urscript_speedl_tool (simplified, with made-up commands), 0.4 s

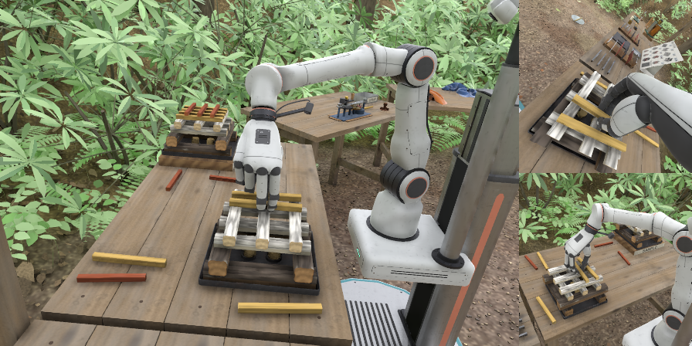R 45 441 787, 1 100 8, -4 8 -100, 13, tips 21 51 176, 33 85 178, 9 84 178, -14 61 79, -31 60 72. Base. Camera 600, 3 42 91, 100 -6 0

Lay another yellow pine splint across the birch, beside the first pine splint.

speedl(in_tool([0.000, 0.001, 0.004, 0.00, 0.00, 0.00]), a=5)
rq_move(234)
set_thumb([-0.003, -0.028, 0.008])
set_index([0.002, 0.012, 0.004])
set_middle([0.002, 0.014, 0.007])
set_ring([0.000, 0.000, 0.000])
set_little([0.000, 0.000, 0.000])
set_base([0.000, 0.000, 0.000])
